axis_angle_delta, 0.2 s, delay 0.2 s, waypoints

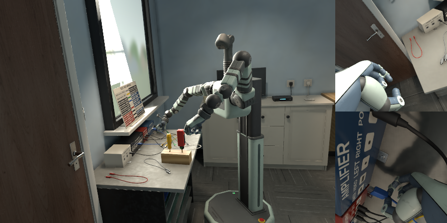R 467 -530 50, 83 55 -3, -6 3 -100, 0, tips 14 30 91, 19 43 92, 6 38 53, -8 36 47. L 480 383 307, -3 -17 -98, -99 16 0, 10, tips 15 -24 90, 14 -55 91, 5 -37 62, -8 -34 56. Base. Camera 898 1466 739, -26 -93 -25, -95 28 -8

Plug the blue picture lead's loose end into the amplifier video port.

right position: 1.5 0.1 -0.8; rotation: 0.90 0.10 -0.43 9.3; gripper: 0.0; thumb: 0.2 0.7 -0.3; index: -0.1 -0.6 -0.4; middle: 0.0 0.0 0.0; ring: 0.0 -0.1 0.2
left position: 0.0 0.0 0.0; rotation: -0.46 0.19 0.87 0.9; gripper: 0.9; thumb: 0.0 0.0 0.0; index: 0.0 0.0 0.0; middle: 0.0 0.0 0.0; ring: 0.0 -0.1 0.0
base: 0.0 0.0 0.0
